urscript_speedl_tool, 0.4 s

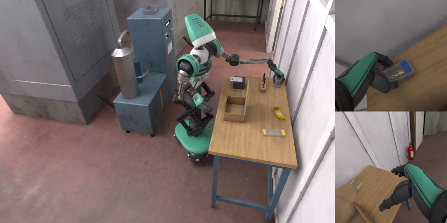R 220 1044 1331, 79 61 -2, 0 -3 -100, 96, tips 15 -12 123, 21 106 124, 4 106 125, -13 107 122, -28 104 102. L 971 1280 1916, -5 98 -18, -94 2 35, 39, tips 15 -19 124, 24 -72 125, 6 -73 125, -10 -43 56, -22 -42 51. Base. Camera 1302, -6 63 78, 100 9 0

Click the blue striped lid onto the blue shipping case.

speedl(in_tool([0.000, 0.000, 0.000, 0.00, 0.00, 0.00]), a=5) # right
rq_move(0) # right
set_thumb([0.000, 0.000, 0.000]) # right
set_index([0.000, 0.000, 0.000]) # right
set_middle([0.000, 0.000, 0.000]) # right
set_ring([0.000, 0.000, 0.000]) # right
set_little([0.000, 0.000, 0.000]) # right
speedl(in_tool([-0.002, 0.001, 0.006, 0.00, 0.00, 0.00]), a=5) # left
rq_move(192) # left
set_thumb([-0.004, 0.042, 0.018]) # left
set_index([0.002, -0.023, 0.009]) # left
set_middle([0.001, -0.019, 0.008]) # left
set_ring([0.000, 0.000, 0.000]) # left
set_little([0.000, 0.000, 0.000]) # left
set_base([0.000, 0.000, 0.000])
